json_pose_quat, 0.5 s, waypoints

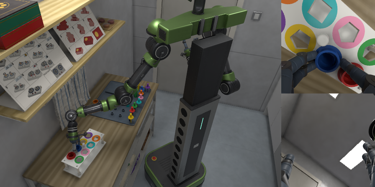R 303 -220 1352, 19 -1 98, -98 1 19, 126, tips 0 -75 146, 12 74 147, -12 74 147. L 122 795 888, 0 -1 -100, -91 41 0, 40, tips 0 29 146, 12 -28 147, -12 -28 147. Base. Camera -906 925 2122, 67 -40 -63, -51 -86 1
{"right": {"position": [0.303, -0.220, 1.352], "rotation": [0.707, 0.071, 0.067, 0.701], "gripper": 0.126, "thumb": [0.000, -0.075, 0.146], "index": [0.012, 0.074, 0.147], "middle": [-0.012, 0.074, 0.147]}, "left": {"position": [0.122, 0.795, 0.888], "rotation": [0.002, 0.544, -0.839, 0.003], "gripper": 0.040, "thumb": [0.000, 0.029, 0.146], "index": [0.012, -0.028, 0.147], "middle": [-0.012, -0.028, 0.147]}, "base": [0.000, 0.000, 0.000]}

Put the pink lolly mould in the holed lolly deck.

{"left": {"gripper": 0.051, "thumb": [0.000, 0.034, 0.146], "index": [0.012, -0.033, 0.147], "middle": [-0.012, -0.033, 0.147]}}
